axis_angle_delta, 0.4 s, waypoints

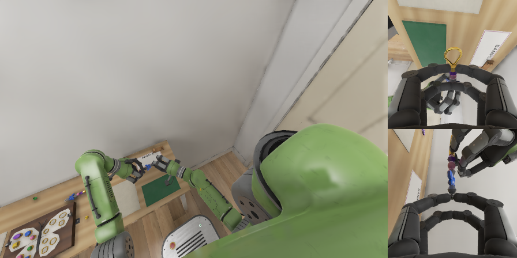R 494 -16 136, 79 61 3, -7 4 100, 3, tips 18 -9 131, 18 10 130, -18 5 129, -18 -5 129. L 474 67 135, 2 -44 -90, 100 3 0, 6, tips 18 12 131, 18 -10 131, -18 -6 129, -18 6 129. Base. Camera 99 -39 800, 56 -32 -76, -50 -87 0

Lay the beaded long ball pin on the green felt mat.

right position: 0.0 0.1 -0.4; rotation: -0.04 1.00 -0.02 14.7; gripper: 0.0; thumb: 0.1 1.2 -0.8; index: 0.0 -1.7 -1.1; middle: 0.0 -1.5 -1.0; ring: 0.0 1.5 -1.0
left position: 0.0 -0.1 0.0; rotation: -0.71 -0.17 -0.68 0.2; gripper: 0.0; thumb: 0.0 -1.6 -1.1; index: -0.3 2.3 -1.6; middle: 0.0 2.0 -1.4; ring: 0.0 -2.0 -1.4
base: 0.0 0.0 0.0
